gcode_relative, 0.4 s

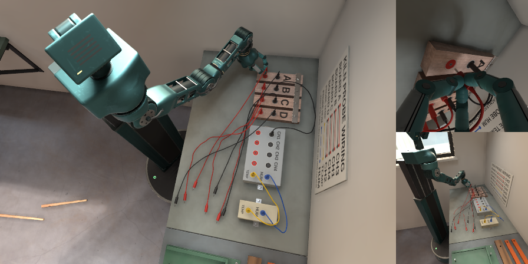R 149 580 80, 59 32 -74, 64 37 67, 3, tips 0 -5 151, 10 6 151, -10 6 151. Base. Camera 550 -42 1247, -33 15 -93, 70 70 -14

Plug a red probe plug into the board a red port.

G91 G1 X0.4 Y1.2 Z-13.3 A0.0 B0.0 C0.0 S23.7
